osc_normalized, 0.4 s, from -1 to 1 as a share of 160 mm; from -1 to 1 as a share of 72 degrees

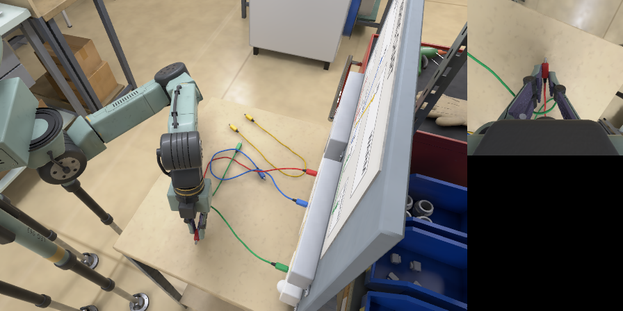R 529 -252 55, -7 -19 -98, -94 33 0, 11. Base. Camera 569 -545 716, 12 58 -81, 96 -26 -4

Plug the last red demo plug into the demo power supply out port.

[0.080, 0.461, 0.328, -0.002, 0.000, 0.314, 1.00, 0.000, 0.000, 0.000]
